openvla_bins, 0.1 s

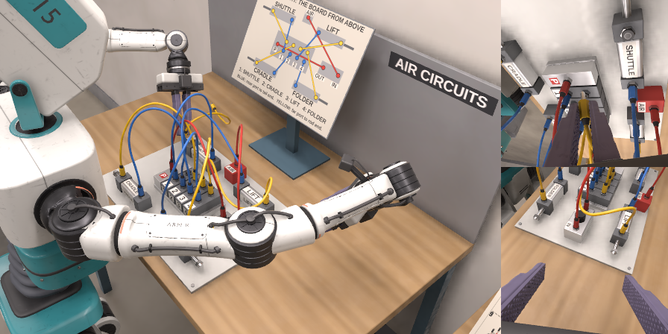R 144 117 1138, -52 35 78, 58 -52 63, 110. L -195 -104 1465, 7 100 4, 84 -8 54, 14. Base. Camera 1000, 0 -77 -64

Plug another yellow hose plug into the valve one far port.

128 128 128 128 128 128 219 131 132 123 124 143 125 1 128 128 128
